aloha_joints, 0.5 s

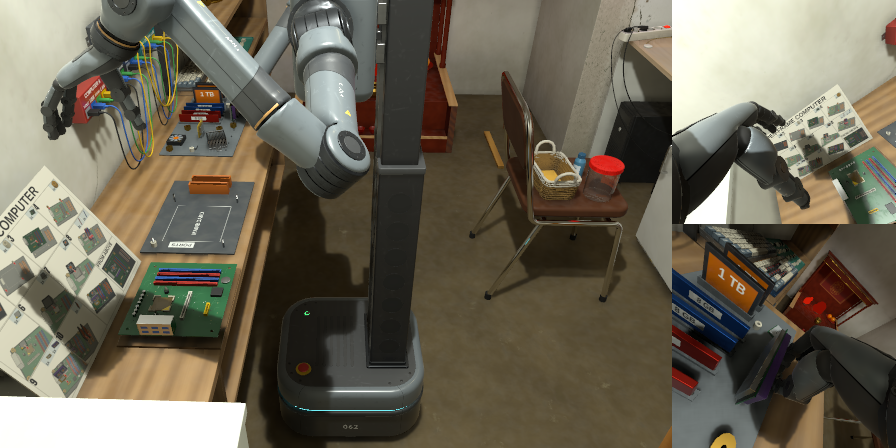R joints 3 81 -55 105 29 -70 143, 354 -542 27, -1 0 -100, -4 -100 0, 1, tips 16 33 123, 24 57 125, 6 44 68, -13 40 60. L joints -14 66 49 132 79 -96 20, 408 448 473, 0 0 -100, -100 0 0, 96, tips 17 13 122, 29 -106 123, 6 -107 125, -18 -107 121. Torso joints 761. Base. Camera 34 1249 872, 1 -80 -60, -100 0 0
[-0.240, 1.160, 0.862, 2.298, 1.386, -1.683, 0.352, 1.00, 0.017, 0.013, 0.122, 0.029, -0.106, 0.123, 0.006, -0.107, 0.125, -0.018, -0.107, 0.121, 0.044, 1.422, -0.968, 1.824, 0.510, -1.224, 2.497, 0.01, 0.016, 0.033, 0.123, 0.024, 0.057, 0.125, 0.006, 0.044, 0.068, -0.013, 0.040, 0.060, 0.761, 0.000, 0.000, 0.000]

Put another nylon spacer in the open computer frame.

[-0.240, 1.160, 0.862, 2.298, 1.386, -1.683, 0.351, 1.00, 0.017, 0.013, 0.122, 0.029, -0.106, 0.123, 0.006, -0.107, 0.125, -0.018, -0.107, 0.121, 0.012, 1.544, -0.919, 1.981, 0.543, -1.251, 2.502, 0.00, 0.018, 0.039, 0.122, 0.024, 0.051, 0.123, 0.006, 0.045, 0.065, -0.013, 0.041, 0.058, 0.761, 0.000, 0.000, 0.000]
